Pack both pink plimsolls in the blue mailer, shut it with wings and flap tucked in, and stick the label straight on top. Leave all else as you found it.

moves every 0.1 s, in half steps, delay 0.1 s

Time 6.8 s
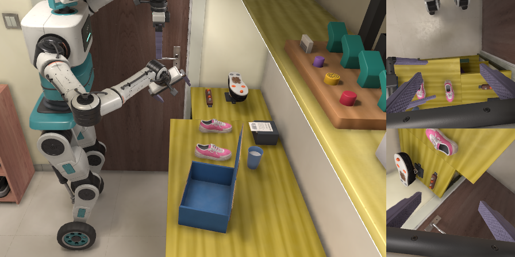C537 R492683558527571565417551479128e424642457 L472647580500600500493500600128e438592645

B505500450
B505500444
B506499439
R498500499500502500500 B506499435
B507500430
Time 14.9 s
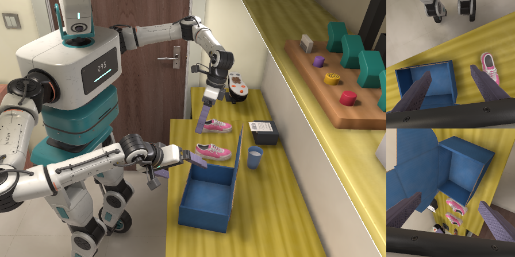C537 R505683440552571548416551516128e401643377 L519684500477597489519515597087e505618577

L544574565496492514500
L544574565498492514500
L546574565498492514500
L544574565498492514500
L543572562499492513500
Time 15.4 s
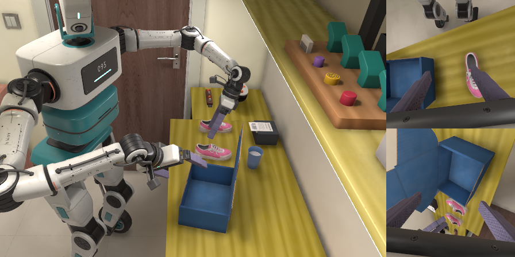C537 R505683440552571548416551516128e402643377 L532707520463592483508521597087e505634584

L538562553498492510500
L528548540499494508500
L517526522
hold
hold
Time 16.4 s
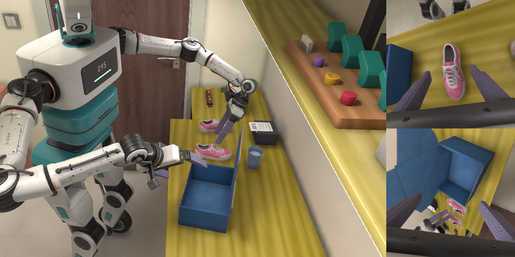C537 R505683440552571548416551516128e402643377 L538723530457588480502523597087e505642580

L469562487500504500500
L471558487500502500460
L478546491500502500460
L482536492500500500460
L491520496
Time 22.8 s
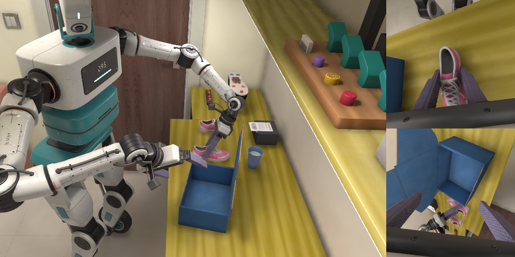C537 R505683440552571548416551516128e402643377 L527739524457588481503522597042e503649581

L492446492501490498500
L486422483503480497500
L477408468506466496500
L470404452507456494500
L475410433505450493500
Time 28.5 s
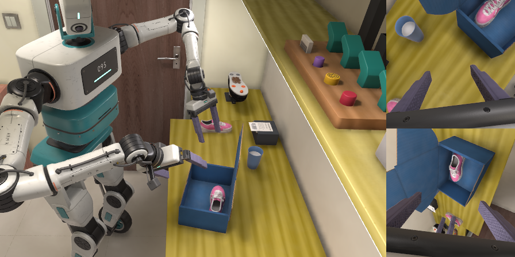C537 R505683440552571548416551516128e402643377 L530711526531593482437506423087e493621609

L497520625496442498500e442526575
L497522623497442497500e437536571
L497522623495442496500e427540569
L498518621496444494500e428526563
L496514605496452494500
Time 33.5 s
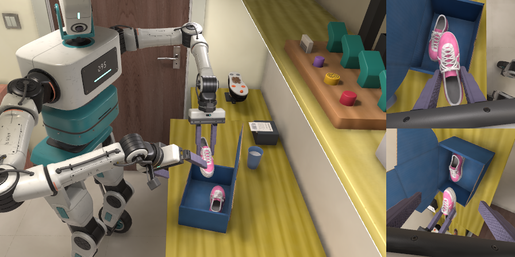C537 R505683440552571547416551516128e402643377 L522706477499594465400496492041e507626573

L482516401487542494500
L486516422489534495500
L492510457493520497500
hold
hold
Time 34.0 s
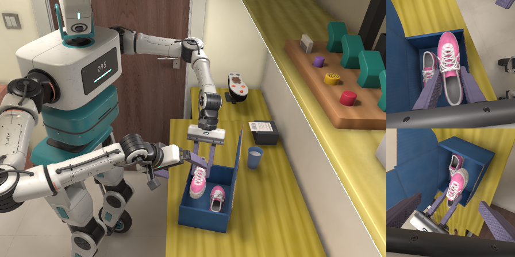C537 R505683440552571548416551516128e402643377 L519709460492591459402500518041e507633560

hold
hold
hold
L502510501
L502526501
L499552502
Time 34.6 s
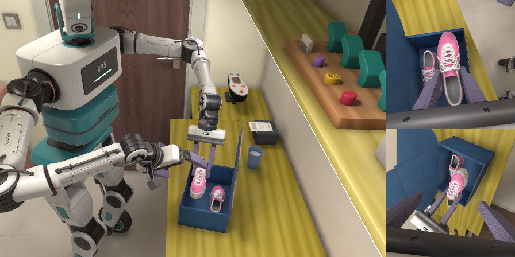C537 R505683440552571548416551516128e402643377 L519712461492591459402500518041e507635560

L500570500
L499580502
L500580500
L499570502
L499556502
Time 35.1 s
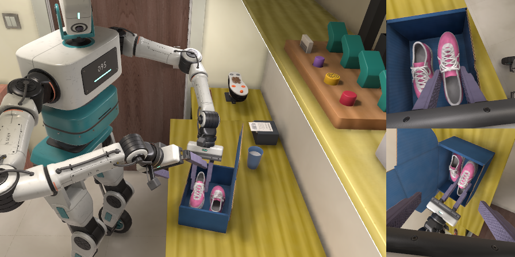C537 R505683440552571548416551516128e402643377 L519731461492591459402500518041e506644557

L500538500
L500524500500500500514
L502510501
hold
hold
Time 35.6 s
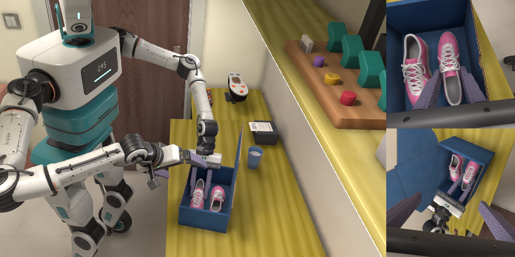C537 R505683440552571548416552516128e402643377 L519738461492591459402500518041e504649556

hold
hold
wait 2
R507486505500500500460 L500490504
R517468512500500500460 L502478510
R533448525500500500460 L505456519e509466530
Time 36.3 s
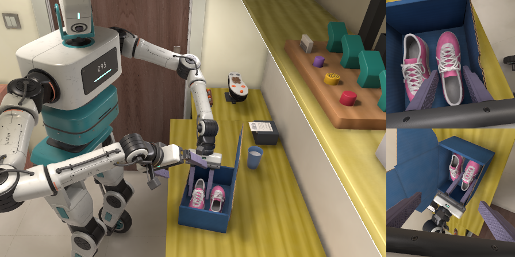C537 R506681440552571548416551516128e404642377 L519737462492591459402500518055e505648557

R550434536 L506432531e512450542
R565430547500500500460 L511412541
R574436556500500500460 L513402547501500498509
R583448560500500500460 L518398554502500496500
R587456561499500497460e596472556 L523398558503500493500
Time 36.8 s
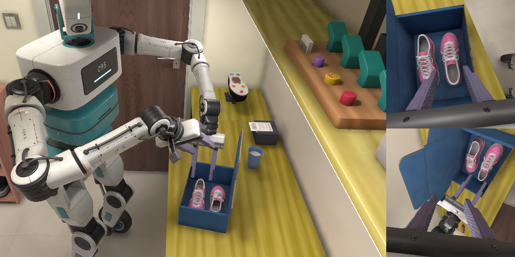C537 R522665452552571548415551516038e427637386 L522715472494591459402502517055e507633572

R588462564499500497471e587470561 L529400560505500489500
R586466563e582470568 L532402562506500487500
R575472554 L540406563507500488500
R558478542 L552412561507500488500
R534488523 L568432555507500488500
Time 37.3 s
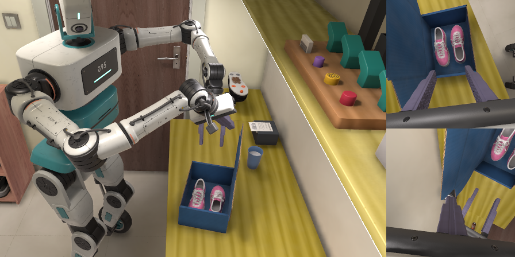C537 R544655469551571548415551515000e447630404 L531689489505593463402512517064e504620586

L582456548507500488500
L584484534507500490500
L572502520504498491500
L542506509
L514502502502500496500
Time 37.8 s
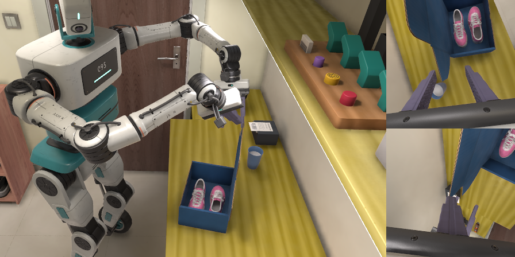C537 R547654470552571548416552515000e448629405 L551681499513594467404520517064e503619585

R500498500
hold
L500502500
L500506500e501496498
R502498501 L501514498e501500498
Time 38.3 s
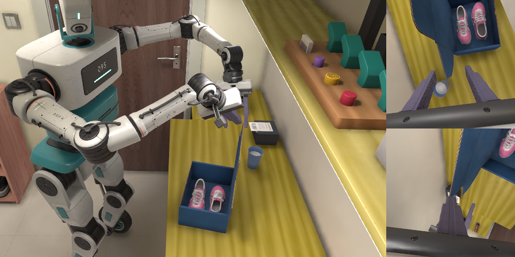C537 R547654471552571548416552515000e448629405 L551682499514594468404521518064e504618585

L499524493e502506494
R503500499 L499534491
R503498499 L498540488
L497540488
L494532489
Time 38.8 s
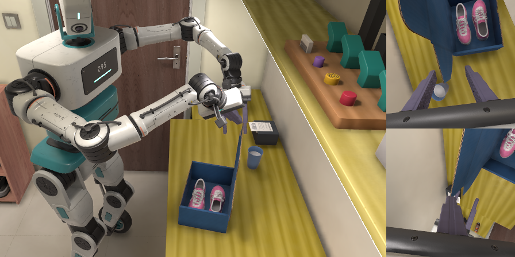C537 R547654470552571548416552515000e448629405 L551689497514594468404521518064e504621583

L494524493500500500460
L497512497500500500460
L498504499500500500460
hold
hold
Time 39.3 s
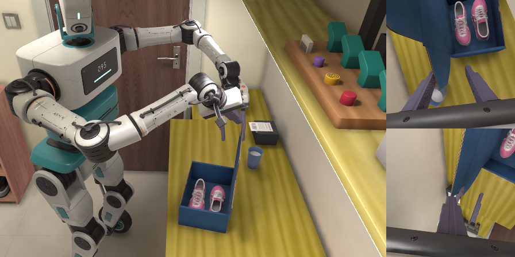C537 R547654470552571548416552515000e448629405 L550694495514594468404521518056e505623582

L499500502500500500460
L499500502500500500475
hold
R500502500
R497508501
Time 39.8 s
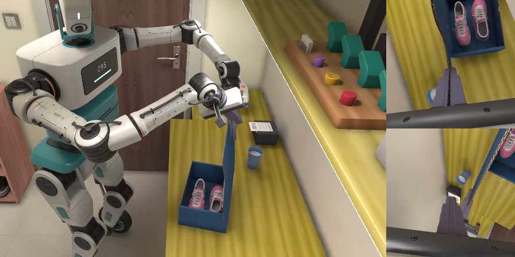C537 R547654470552571548416552515000e448629405 L550694495514594468404521518001e505623582

R492516503
R486530503
R481542503
R474548504
R469546506
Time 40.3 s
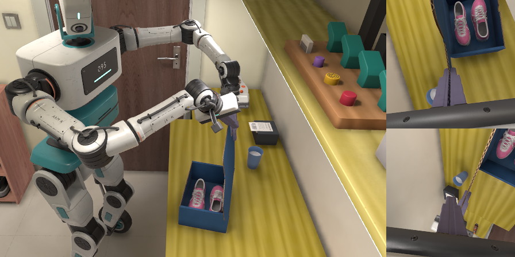C537 R544661471552571548416552515000e445634402 L550694495514594468404521518001e505623582

R462542508
R455544509
R457548508e476518479 L503500499
R462558508e477518482
R474566504
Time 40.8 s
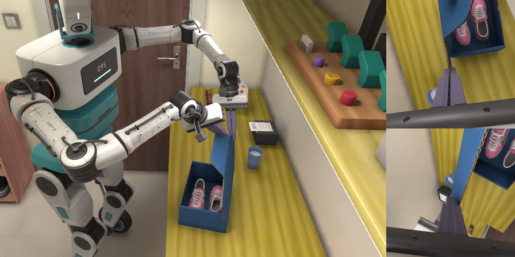C537 R534671473554569548417553516000e439639395 L550694495515593468404522519001e505623583

R486568503
R496560500
R498548499
R496518498
R491492496 L503500499499498502500
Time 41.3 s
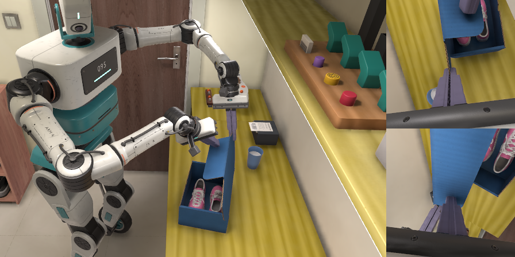C537 R532683473553570548417553516000e437645395 L550694495515594468404521519001e505623583

R486458483
R482434466
R482424445498502504500
R485426428497502507540
R490440411494502513540e478454480
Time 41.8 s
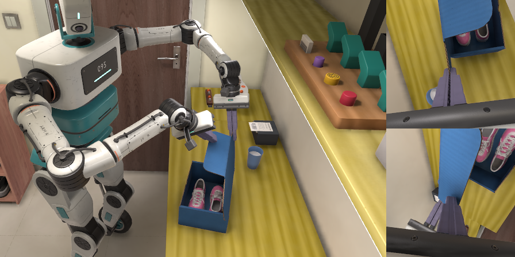C537 R527669464552571547415551516000e432637390 L550694495514594468404520518001e505623582

R491460398493502517540
R494482391489504519538
R498504388487506520500
R507526392487506520500
R514546397487506520500
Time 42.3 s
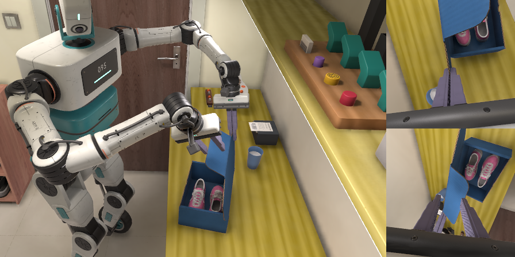C537 R526663436541583539409538515044e431630388 L550694495514594468404520518001e505623582

R522564409487508520500
R525576421487508520500e540500528
R523570436488506519500e540500533
R519556450488506512500e535502530
R512534472493504506500
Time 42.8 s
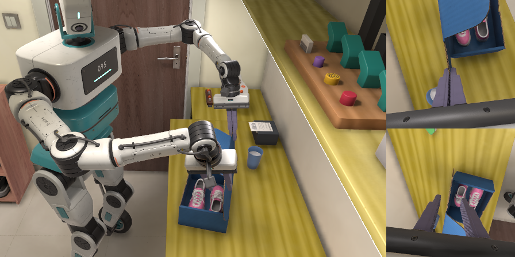C537 R532680414526592528404522517044e441630396 L550694495514594468404520518001e505623582

hold
hold
hold
R502508501
R505518504
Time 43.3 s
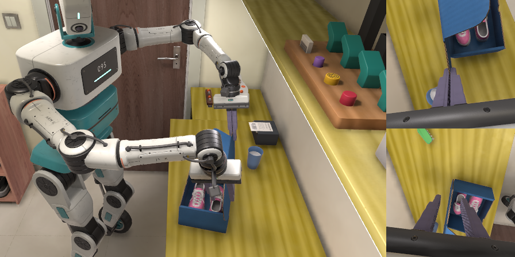C537 R533683412525593526404521518044e441631397 L550694495514594468404520518001e505623582

R509532508
R512542512
R512544512
R511536511500500500460
R505520504498500499460
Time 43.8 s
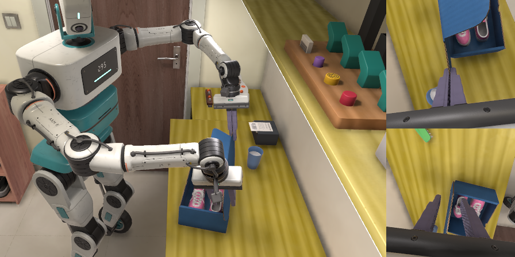C537 R535692415525593526404521518044e444636400 L550694495514594468404520518001e505623582

R501506503498500499460
hold
R500500500502500501462
hold
R500500500500502500500
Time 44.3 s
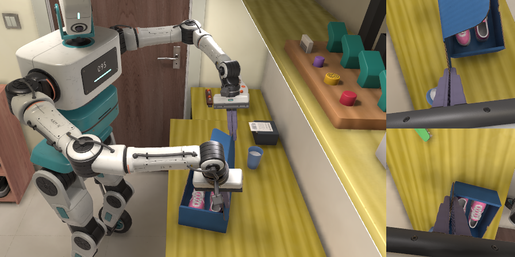C537 R535694415525593525404521518002e444636400 L550694495514594468404520518001e505623582

R497500501501508498500 L498502499498492499500
R495502502503516499500 L492502499496482500500
R489502506507530499500 L485504500493468501500
R481504509510544498500e453506458 L478504499491458501500
R477504512510552498500e450504459 L476506496488450502500
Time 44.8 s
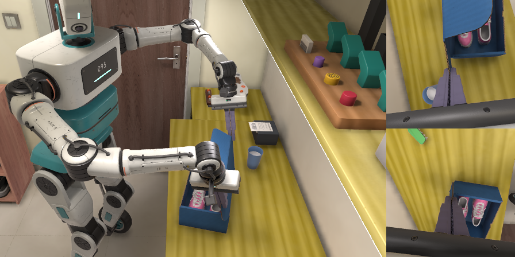C537 R533695416530592524409521535002e437637393 L548694495520593468402521499001e504622586

R477504514512554498500e458500467 L475506493488446503500
R480504517513554501500e466502477 L473504491488446503500
R481504520513556501500e475502483 L474504489489446504500
R483504523513556501500 L476504485488444503500
R485504524511556500500 L477504483488444503500e508498466
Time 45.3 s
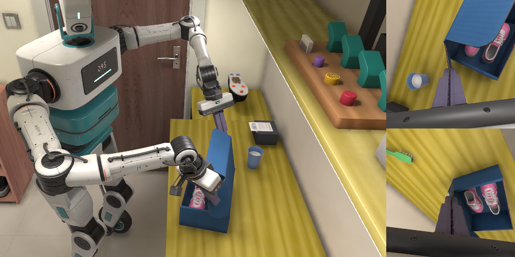C537 R528696419542589516435517574002e428638387 L542696494533590470413517455001e504620586

R487502525511556500500 L480504481488446503500e509494458
R489504526513554501500 L481504479488446503500
R493504527513554499500 L483504478490444502500
R496502529512554498500 L484502476488444502500
R499502528512554498500 L489502476488446502500
